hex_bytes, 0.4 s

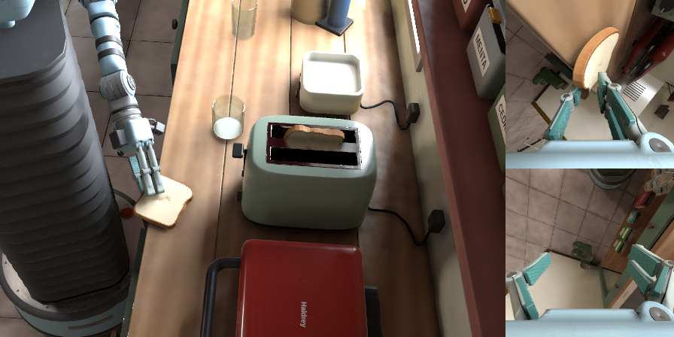R -542 792 306, 0 100 0, 95 0 30, 120. L -181 1029 693, 32 52 -79, 63 -74 -23, 26. Camera 1059, 4 81 59, 100 -4 0

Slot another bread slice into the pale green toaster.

8008008008008008000007EF8127FC800800800EDE
